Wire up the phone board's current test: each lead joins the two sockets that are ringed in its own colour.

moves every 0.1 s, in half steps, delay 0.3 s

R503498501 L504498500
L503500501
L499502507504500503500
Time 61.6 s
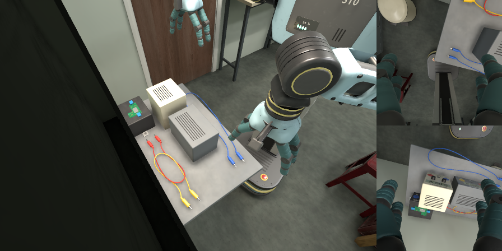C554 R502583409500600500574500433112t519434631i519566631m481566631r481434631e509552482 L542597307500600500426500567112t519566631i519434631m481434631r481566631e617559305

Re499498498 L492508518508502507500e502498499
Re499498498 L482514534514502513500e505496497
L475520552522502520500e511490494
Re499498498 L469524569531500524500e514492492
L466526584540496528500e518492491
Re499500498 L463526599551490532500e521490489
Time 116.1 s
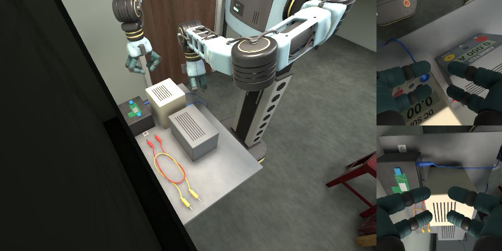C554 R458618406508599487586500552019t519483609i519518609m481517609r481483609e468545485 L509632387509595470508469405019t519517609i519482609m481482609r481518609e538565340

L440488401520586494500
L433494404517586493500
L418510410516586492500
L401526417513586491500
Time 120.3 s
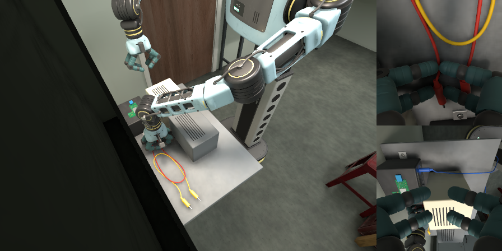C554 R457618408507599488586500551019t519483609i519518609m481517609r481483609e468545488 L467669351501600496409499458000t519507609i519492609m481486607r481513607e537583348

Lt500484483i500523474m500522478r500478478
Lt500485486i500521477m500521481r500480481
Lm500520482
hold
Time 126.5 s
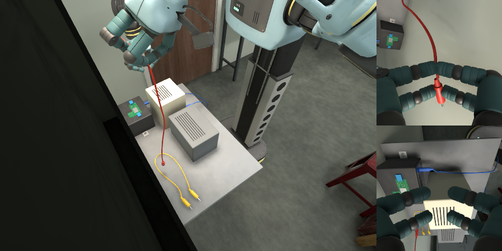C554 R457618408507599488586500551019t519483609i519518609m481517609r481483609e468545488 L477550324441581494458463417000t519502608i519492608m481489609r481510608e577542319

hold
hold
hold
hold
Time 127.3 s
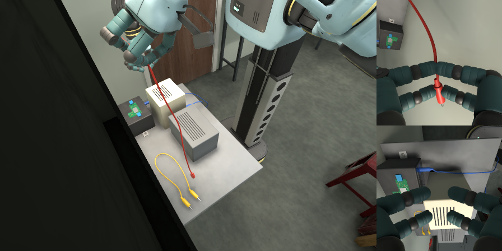C554 R457618408507599488586500551019t519483609i519518609m481517609r481483609e468545488 L477550324441580494458462418000t519502607i519492608m481489609r481510608e577542318

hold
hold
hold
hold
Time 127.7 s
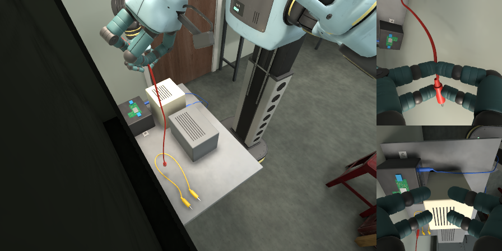C554 R457618408507599488586500551019t519483609i519518609m481517609r481483609e468545488 L477550324441580494458462418000t519501607i519492608m481489609r481510608e577542318

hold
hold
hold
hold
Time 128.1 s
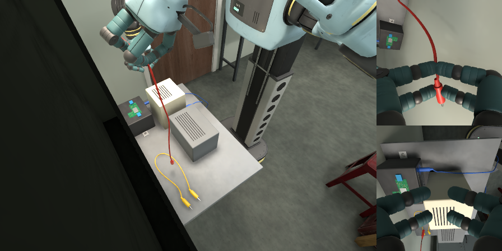C554 R457618408507599488586500551019t519483609i519518609m481517609r481483609e468545488 L477550324441580494458462418000t519501607i519492608m481489609r481510608e577542318

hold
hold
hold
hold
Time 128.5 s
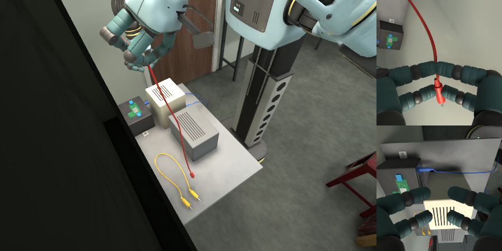C554 R457618408507599488586500551019t519483609i519518609m481517609r481483609e468545488 L477550324441580494458462418000t519501607i519492608m481489609r481510608e577542318

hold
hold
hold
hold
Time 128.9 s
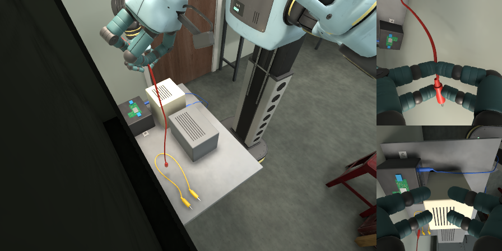C554 R457618408507599488586500551019t519483609i519518609m481517609r481483609e468545488 L477550324441580494458462418000t519501607i519492608m481489609r481510608e577542318

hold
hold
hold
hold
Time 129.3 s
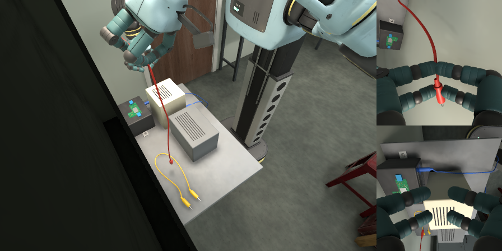C554 R457618408507599488586500551019t519483609i519518609m481517609r481483609e468545488 L477550324441580494458462418000t519501607i519492608m481489609r481510608e577542318

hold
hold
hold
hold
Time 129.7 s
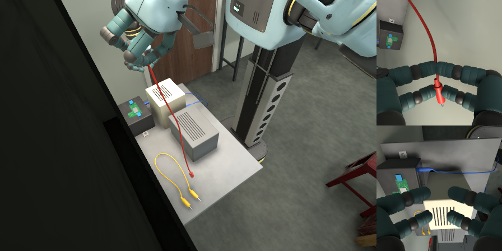C554 R457618408507599488586500551019t519483609i519518609m481517609r481483609e468545488 L477550324441580494458462418000t519501607i519492608m481489609r481510608e577542318

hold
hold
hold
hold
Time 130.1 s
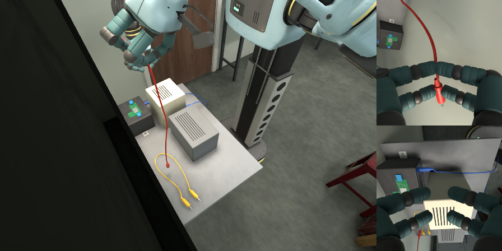C554 R457618408507599488586500551019t519483609i519518609m481517609r481483609e468545488 L477550324441580494458462418000t519501607i519492608m481489609r481510608e577542318

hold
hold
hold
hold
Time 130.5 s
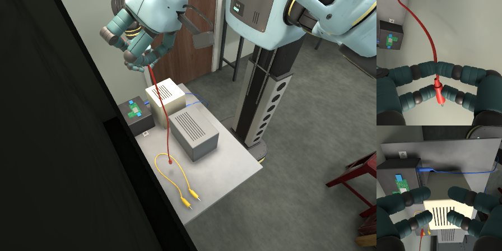C554 R457618408507599488586500551019t519483609i519518609m481517609r481483609e468545488 L477550324441580494458462418000t519501607i519492608m481489609r481510608e577542318

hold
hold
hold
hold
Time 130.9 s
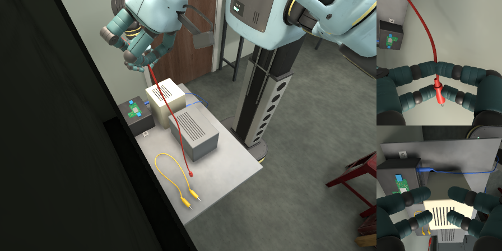C554 R457618408507599488586500551019t519483609i519518609m481517609r481483609e468545488 L477550324441580494458462418000t519501607i519491608m481489609r481510608e577542318

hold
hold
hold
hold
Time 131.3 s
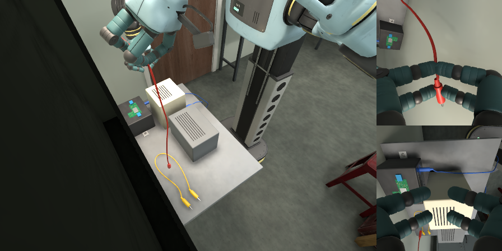C554 R457618408507599488586500551019t519483609i519518609m481517609r481483609e468545488 L477550324441580494458462418000t519501607i519491608m481489609r481510608e577542318

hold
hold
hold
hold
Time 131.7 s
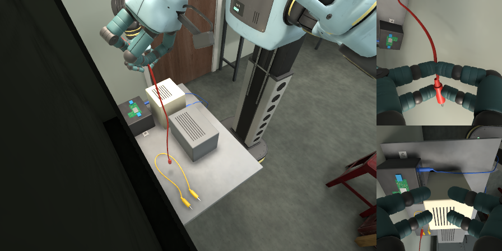C554 R457618408507599488586500551019t519483609i519518609m481517609r481483609e468545488 L477550324441580494458462418000t519501607i519491608m481489609r481510608e577542318

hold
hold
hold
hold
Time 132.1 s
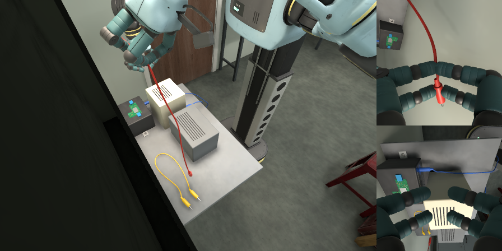C554 R457618408507599488586500551019t519483609i519518609m481517609r481483609e468545488 L477550324441580494458462418000t519501607i519491608m481489609r481510608e577542318

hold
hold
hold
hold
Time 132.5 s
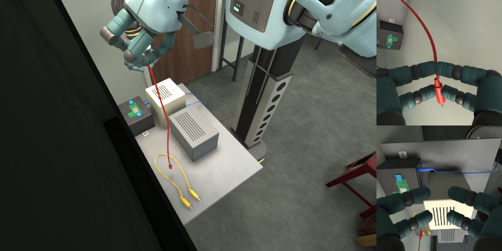C554 R457618408507599488586500551019t519483609i519518609m481517609r481483609e468545488 L477550324441580494458462418000t519501607i519491608m481489609r481510608e577542318

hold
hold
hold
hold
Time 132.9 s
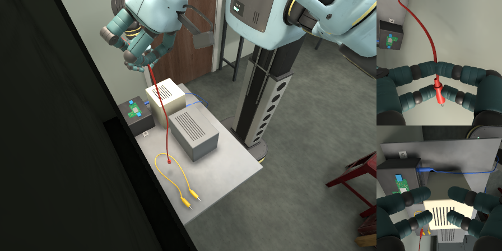C554 R457618408507599488586500551019t519483609i519518609m481517609r481483609e468545488 L477550324441580494458462418000t519501607i519491608m481489609r481510608e577542318

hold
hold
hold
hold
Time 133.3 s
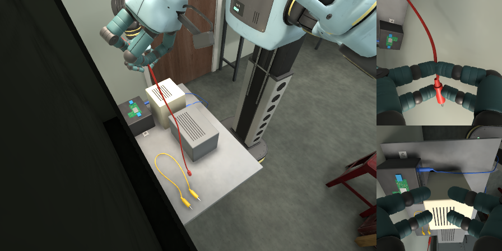C554 R457618408507599488586500551019t519483609i519518609m481517609r481483609e468545488 L477550324441580494458462418000t519501607i519491608m481489609r481510608e577542318

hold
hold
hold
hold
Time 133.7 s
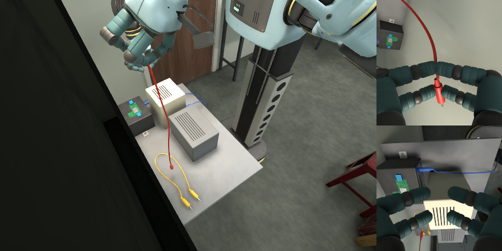C554 R457618408507599488586500551019t519483609i519518609m481517609r481483609e468545488 L477550324441580494458462418000t519501607i519491608m481489609r481510608e577542318

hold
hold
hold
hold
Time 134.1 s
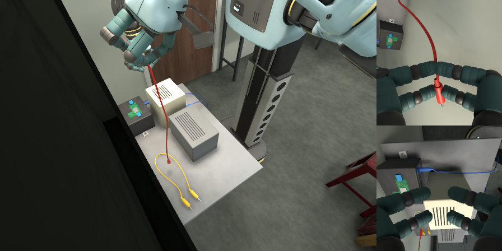C554 R457618408507599488586500551019t519483609i519518609m481517609r481483609e468545488 L477550324441580494458462418000t519501607i519491608m481489609r481510608e577542318

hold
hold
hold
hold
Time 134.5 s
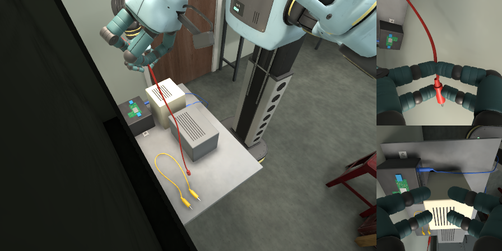C554 R457618408507599488586500551019t519483609i519518609m481517609r481483609e468545488 L477550324441580494458462418000t519501607i519491608m481489609r481510608e577542318

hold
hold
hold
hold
